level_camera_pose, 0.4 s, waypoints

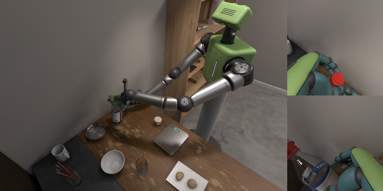R -237 898 864, -54 7 -84, -84 -1 54, 62, tips 15 9 127, 21 84 128, 4 87 128, -12 86 124, -29 85 109. L -247 769 839, -14 74 66, 98 1 19, 27, tips 14 -25 124, 23 -66 125, 6 -68 125, -10 -43 56, -22 -42 51. Camera 1012, -3 67 74, 100 5 0
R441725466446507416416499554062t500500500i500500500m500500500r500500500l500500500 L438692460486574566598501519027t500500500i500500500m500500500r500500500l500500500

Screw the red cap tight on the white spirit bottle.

R441725466446507416416499554096t500479496i500521496m500519497r500521498l501519493 L438692460487574566598501519012t507464485i497518493m499516495
